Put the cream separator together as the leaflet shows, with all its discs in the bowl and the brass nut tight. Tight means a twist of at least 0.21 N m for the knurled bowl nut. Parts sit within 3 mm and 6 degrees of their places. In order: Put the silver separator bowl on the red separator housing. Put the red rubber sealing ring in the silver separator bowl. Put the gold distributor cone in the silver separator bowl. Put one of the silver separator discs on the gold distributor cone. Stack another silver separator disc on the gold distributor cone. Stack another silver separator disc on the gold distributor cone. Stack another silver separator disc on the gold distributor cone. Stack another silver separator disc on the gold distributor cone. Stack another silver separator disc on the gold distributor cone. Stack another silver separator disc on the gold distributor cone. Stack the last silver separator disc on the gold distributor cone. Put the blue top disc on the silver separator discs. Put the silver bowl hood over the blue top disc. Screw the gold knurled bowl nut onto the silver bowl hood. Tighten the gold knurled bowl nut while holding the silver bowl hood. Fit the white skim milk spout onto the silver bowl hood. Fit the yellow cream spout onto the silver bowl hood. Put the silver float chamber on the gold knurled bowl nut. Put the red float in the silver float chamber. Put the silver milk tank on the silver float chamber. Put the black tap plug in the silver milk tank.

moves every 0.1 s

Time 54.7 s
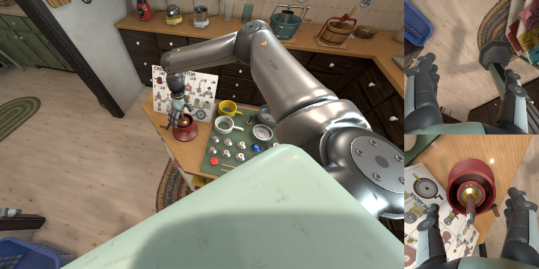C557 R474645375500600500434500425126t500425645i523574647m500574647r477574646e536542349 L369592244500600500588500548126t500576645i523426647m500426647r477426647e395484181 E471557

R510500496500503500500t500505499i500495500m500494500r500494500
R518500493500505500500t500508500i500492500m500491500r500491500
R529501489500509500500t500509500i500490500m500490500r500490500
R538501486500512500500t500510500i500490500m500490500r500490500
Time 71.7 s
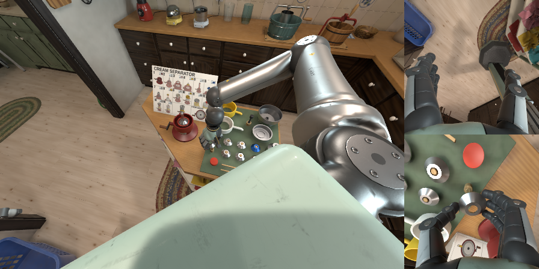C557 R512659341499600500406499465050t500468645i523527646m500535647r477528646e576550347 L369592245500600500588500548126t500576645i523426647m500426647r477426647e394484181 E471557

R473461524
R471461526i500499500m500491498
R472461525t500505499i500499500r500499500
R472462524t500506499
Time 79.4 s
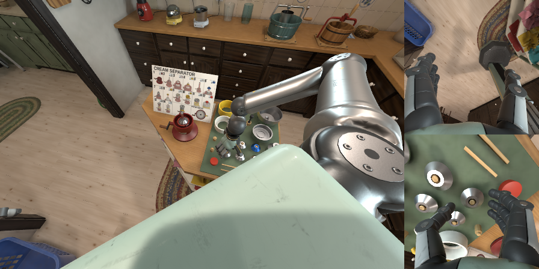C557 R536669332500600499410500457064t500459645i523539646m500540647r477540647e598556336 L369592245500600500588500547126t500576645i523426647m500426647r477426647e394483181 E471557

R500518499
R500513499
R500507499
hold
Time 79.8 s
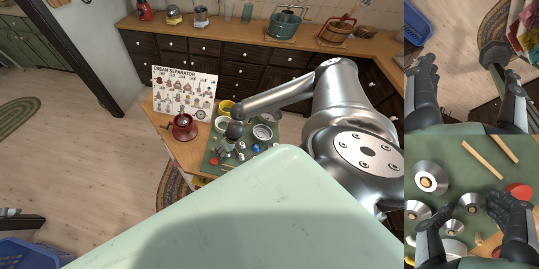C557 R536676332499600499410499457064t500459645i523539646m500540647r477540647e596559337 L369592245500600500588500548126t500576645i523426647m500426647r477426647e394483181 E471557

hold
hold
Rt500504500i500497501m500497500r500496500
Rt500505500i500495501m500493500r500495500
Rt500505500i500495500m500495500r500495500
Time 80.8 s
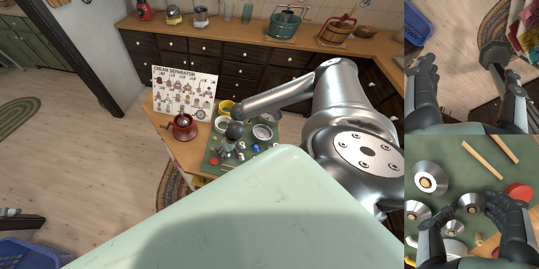C557 R536676332499600499410499457051t500465645i523532647m500534647r477532647e596559337 L369592245500600500588500548126t500576645i523426647m500426647r477426647e394483181 E471557

Ri500497499m500495499
Rt500507499i500497500m500494500r500496500
Rt500507499i500497500m500493499
Rm500491499
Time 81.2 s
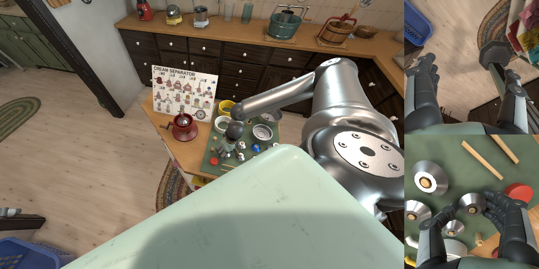C557 R536676332499600499410499457049t500468645i523529646m500535647r477529646e596559337 L369592245500600500588500547126t500576645i523426647m500426647r477426647e394483181 E471557

Rt500507499i500498500m500490499r500497500
R501494500
R501485500
R497474502t500506499m500493499r500499499e503487500
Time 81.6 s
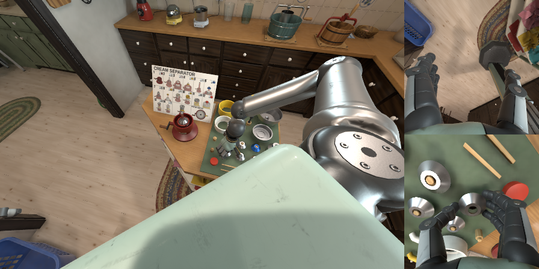C557 R536671332499600499410499457049t500468645i523527646m500534647r477528647e598558336 L369592245500600500588500547126t500576645i523426647m500426647r477426647e394483181 E471557

R490465506t500505499e499484503
R480463513t500504499i500501500m500494499r500500499e487484509
R470466520e477485515
R463468525m500492498e469485518
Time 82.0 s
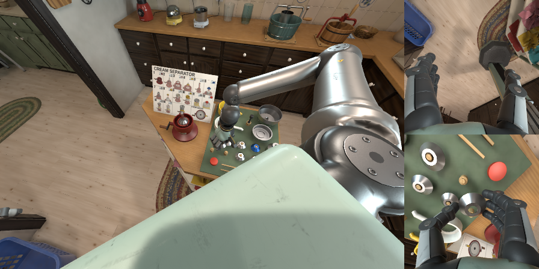C557 R526657340499600500410499457049t500467645i523528646m500534647r477528646e593552340 L369593245500600500588500548126t500576645i523426647m500426647r477426647e394484182 E471557

R462469525t500506499i500499500m500491498r500499500e466484517 Le500500501
R462469525t500508498r500498500e464483515
R462469526t500508499
R463470525
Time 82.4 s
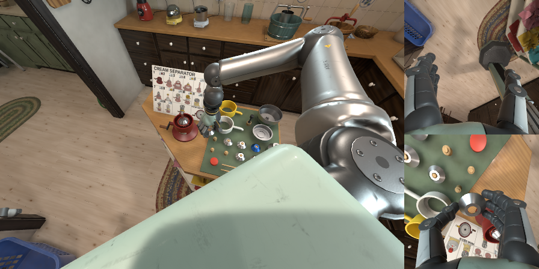C557 R509643351499600499410499457049t500467645i523527646m500534647r477528646e579544346 L369592245500600500588500547126t500576645i523426647m500426647r477426647e395483181 E471557

R462469525e462476509
R461469526t500507499m500493499e460473507
R462470526e459472503
R460476527t500505499r500499500e455476501
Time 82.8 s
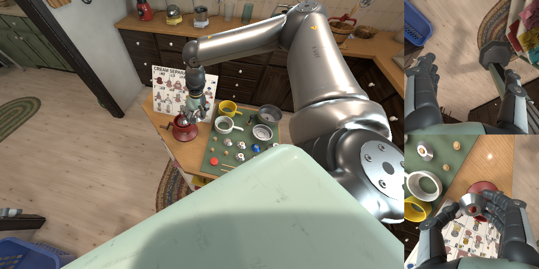C557 R492630362499600499410499457049t500468645i523527646m500534647r477528646e562533349 L369592245500600500588500548126t500576645i523426647m500426647r477426647e395483181 E471557

R458484529i500501500m500493499e450486500
R460496528
R465510524t500504499
R476519516t500505499m500492499
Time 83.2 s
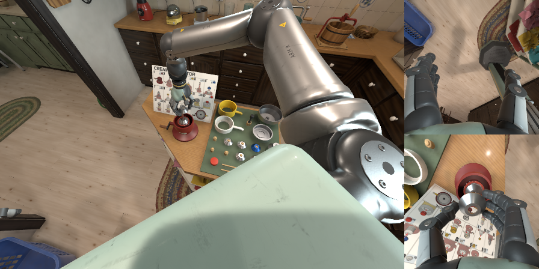C557 R476631374499600499410499457049t500467645i523528646m500534647r477528646e542531349 L369592245500600500588500547126t500576645i523426647m500426647r477426647e395483181 E471557

R490522507
R500517501t500506499i500499500
R503508499
hold
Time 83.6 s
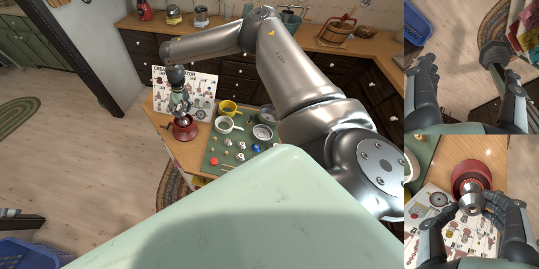C557 R474637375499600499410499457049t500467645i523527646m500534647r477528646e538536349 L369592244500600500588500547126t500576645i523426647m500426647r477426647e395483181 E471557

hold
hold
R501505500501500501500
R502512500
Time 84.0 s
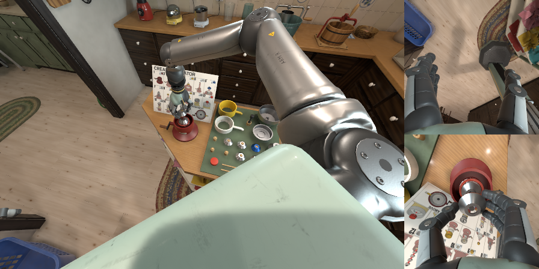C557 R474638375498600500410499457049t500467645i523527646m500534647r477528646e538536349 L369592244500600500588500547126t500576645i523426647m500426647r477426647e395483181 E471557

R503516499
R501517499
R501522499
R501524499
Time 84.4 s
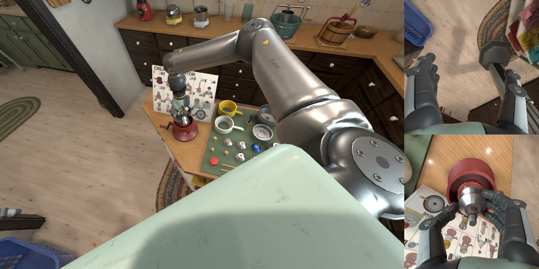C557 R474647375499600500410499457049t500467645i523527646m500534647r477528646e537542349 L369592244500600500588500548126t500576645i523426647m500426647r477426647e395483181 E471557

R501521500500500501500
R501514500
R502506499
hold
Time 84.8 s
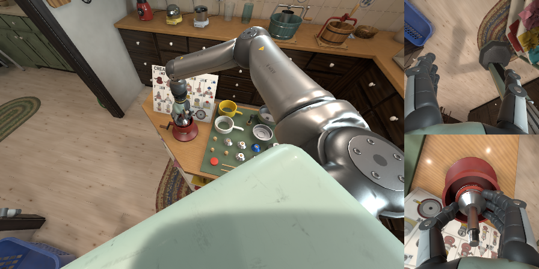C557 R474653375498600500410498457049t500467645i523527646m500534647r477528646e537546349 L369592244500600500588500547126t500576645i523426647m500426647r477426647e395483181 E471557

R501499499t500505499i500501500
hold
Rt500504499m500494499
Rt500501500i500499500m500498500r500499500
Rt500499500i500499500m500501500r500501500
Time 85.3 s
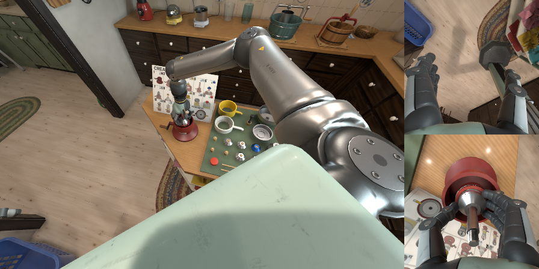C557 R474653375498600500410498457050t500466645i523527646m500534647r477528646e537546349 L369592244500600500588500547126t500576645i523426647m500426647r477426647e395483181 E471557

Ri500501500
Rt500499500m500501500r500502500
Rt500499500i500502500m500501500r500502500
Rt500497500i500504500m500503500r500504500
Rt500494500i500509500m500506500r500508500
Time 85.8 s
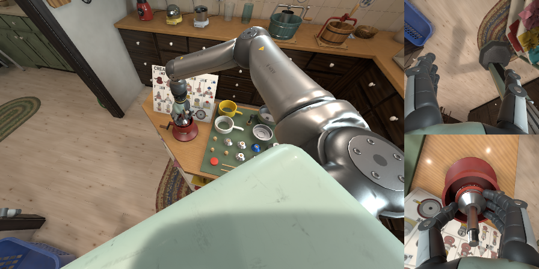C557 R474653375498600500410498457054t500465645i523529646m500536647r477530646e537546349 L369592244500600500588500547126t500576645i523426647m500426647r477426647e395483181 E471557

Rt500494500i500510501r500509501
Rm500503500
Rm500500499
Rm500499500
Rm500499500
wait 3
R501498499
